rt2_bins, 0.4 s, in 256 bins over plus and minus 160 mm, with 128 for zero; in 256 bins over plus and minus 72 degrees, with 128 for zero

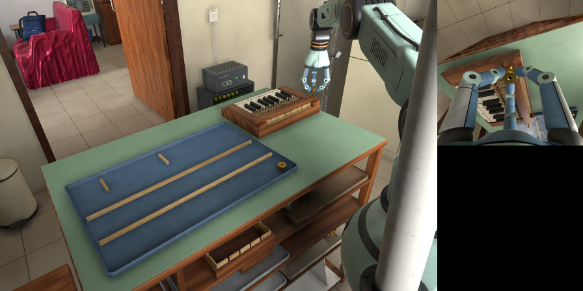R 570 -393 926, 0 0 -100, -69 72 0, 21, tips 0 -18 146, 16 9 146, -17 10 145. Base. Camera -159 542 1415, 70 -46 -55, -57 -82 -5

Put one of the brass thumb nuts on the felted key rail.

0 127 128 124 128 128 128 244 128 128 128 128 128 128 128 128 128 128 128 128
